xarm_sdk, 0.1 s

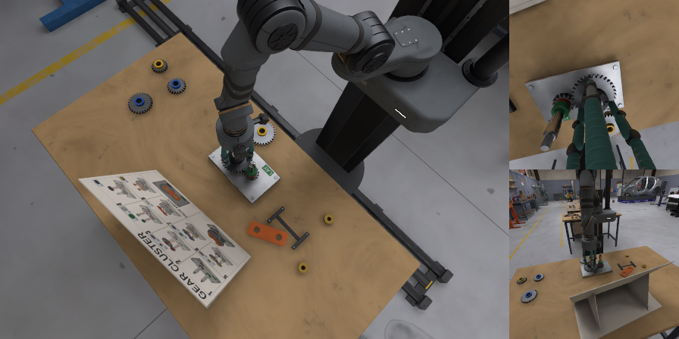R 500 -159 64, 0 0 -100, 50 -86 0, 63. Base. Camera 722 123 953, -24 -22 -94, -74 67 3
arm.set_servo_cartesian([500.5, -158.5, 64.3, 179.9, 0.1, 30.1])
arm.set_gripper_position(417)
base.move(0.0, 0.0, 0.0)

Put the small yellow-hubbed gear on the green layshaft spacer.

arm.set_servo_cartesian([500.5, -158.5, 83.8, 179.9, 0.1, 30.1])
